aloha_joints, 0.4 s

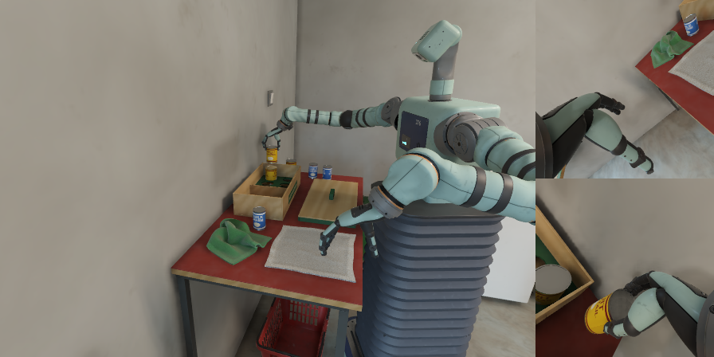R joints 33 71 -16 67 90 -69 19, 536 -570 160, 0 0 -100, 99 -12 0, 51, tips 13 7 105, 18 70 105, 3 71 105. L joints -7 79 19 109 103 -76 23, 406 470 213, 0 0 -100, -98 20 0, 81, tips 13 10 103, 18 -89 104, 3 -90 105. Torso joints 317. Base. Camera 577 1002 564, -1 -94 -34, -100 1 0
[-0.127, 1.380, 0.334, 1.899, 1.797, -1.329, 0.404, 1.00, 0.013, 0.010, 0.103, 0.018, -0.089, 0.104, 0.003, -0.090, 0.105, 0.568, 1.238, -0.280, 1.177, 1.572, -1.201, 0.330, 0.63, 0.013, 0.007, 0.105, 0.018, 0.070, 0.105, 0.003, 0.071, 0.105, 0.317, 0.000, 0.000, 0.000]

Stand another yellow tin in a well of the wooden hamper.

[-0.126, 1.380, 0.333, 1.897, 1.797, -1.329, 0.403, 1.00, 0.013, 0.010, 0.103, 0.018, -0.089, 0.104, 0.003, -0.090, 0.105, 0.628, 1.261, -0.288, 1.334, 1.669, -1.324, 0.360, 0.44, 0.015, 0.036, 0.099, 0.017, 0.051, 0.102, 0.004, 0.061, 0.103, 0.317, 0.000, 0.000, 0.000]
